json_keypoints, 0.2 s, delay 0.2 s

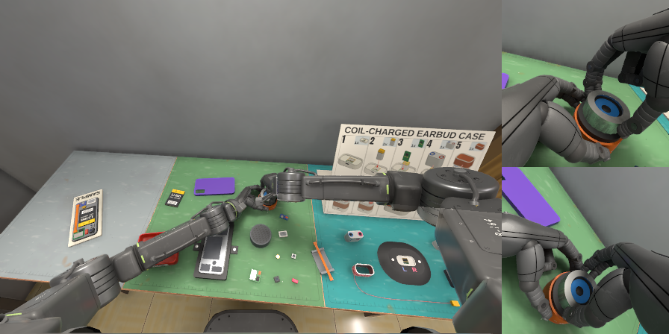R 492 -58 855, -1 0 -100, 96 27 -1, 45, tips 14 11 104, 20 69 105, 5 69 105, -8 35 48, -18 34 43. L 492 -46 822, 8 -86 -50, -100 -10 0, 57, tips 13 -4 105, 20 -74 105, 6 -73 106, -9 -36 47, -18 -35 43. Base. Camera 130 0 1439, 64 0 -77, 0 -100 0
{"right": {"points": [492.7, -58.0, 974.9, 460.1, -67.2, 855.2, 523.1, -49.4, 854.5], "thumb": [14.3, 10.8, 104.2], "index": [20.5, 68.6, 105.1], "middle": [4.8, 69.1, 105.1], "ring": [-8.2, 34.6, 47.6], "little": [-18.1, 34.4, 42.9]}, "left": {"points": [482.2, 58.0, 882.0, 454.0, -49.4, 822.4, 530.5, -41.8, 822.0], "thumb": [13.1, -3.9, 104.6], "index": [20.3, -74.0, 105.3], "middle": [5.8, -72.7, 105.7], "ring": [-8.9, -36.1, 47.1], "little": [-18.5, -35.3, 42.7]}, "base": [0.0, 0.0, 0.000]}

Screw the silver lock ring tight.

{"right": {"points": [492.9, -58.9, 975.2, 467.3, -63.8, 855.3, 518.0, -54.6, 855.1], "thumb": [15.2, 13.3, 104.2], "index": [19.9, 66.7, 105.1], "middle": [4.9, 67.1, 105.1], "ring": [-8.3, 34.7, 47.3], "little": [-18.1, 35.4, 42.8]}, "left": {"points": [483.2, 58.7, 881.4, 462.9, -47.9, 821.7, 524.5, -41.6, 821.5], "thumb": [16.5, -49.9, 91.6], "index": [17.1, -47.6, 101.3], "middle": [5.0, -53.9, 101.7], "ring": [-9.1, -36.4, 47.0], "little": [-18.2, -35.3, 42.6]}, "base": [-0.1, 0.1, 0.000]}
